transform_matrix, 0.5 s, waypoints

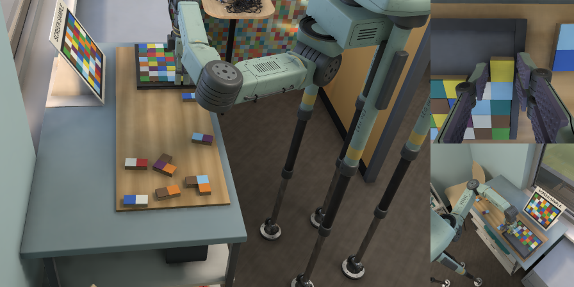R 532 -242 45, 1 0 -100, 21 98 0, 34. Base. Camera 943 936 879, -32 -68 -66, -93 35 9
matrix: -0.978 0.207 0.009 0.532 0.207 0.978 0.000 -0.242 -0.009 0.002 -1.000 0.045; gripper: 0.034
base: 0.000 0.000 0.000

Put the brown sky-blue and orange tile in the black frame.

matrix: -0.986 0.165 0.009 0.534 0.165 0.986 0.000 -0.231 -0.008 0.001 -1.000 0.065
